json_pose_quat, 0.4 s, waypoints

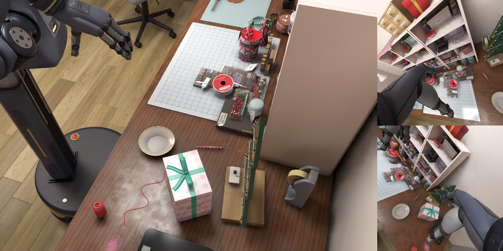R 339 -358 530, 0 0 -100, 100 0 0, 96, tips 15 -12 123, 21 106 124, 4 106 125, -13 107 122, -28 104 102. L 503 -93 502, 0 0 -100, -100 0 0, 96, tips 15 12 123, 21 -106 124, 4 -106 125, -13 -107 122, -28 -104 102. Camera 493 -966 1010, 4 62 -79, 100 -8 -2
{"right": {"position": [0.339, -0.358, 0.530], "rotation": [0.000, 0.707, 0.707, 0.000], "gripper": 0.096, "thumb": [0.015, -0.012, 0.123], "index": [0.021, 0.106, 0.124], "middle": [0.004, 0.106, 0.125], "ring": [-0.013, 0.107, 0.122], "little": [-0.028, 0.104, 0.102]}, "left": {"position": [0.503, -0.093, 0.502], "rotation": [0.000, -0.707, 0.707, 0.000], "gripper": 0.096, "thumb": [0.015, 0.012, 0.123], "index": [0.021, -0.106, 0.124], "middle": [0.004, -0.106, 0.125], "ring": [-0.013, -0.107, 0.122], "little": [-0.028, -0.104, 0.102]}}

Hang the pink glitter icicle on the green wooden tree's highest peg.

{"right": {"gripper": 0.072, "index": [0.016, 0.106, 0.124], "middle": [0.006, 0.043, 0.079], "ring": [-0.010, 0.039, 0.070], "little": [-0.021, 0.037, 0.073]}}
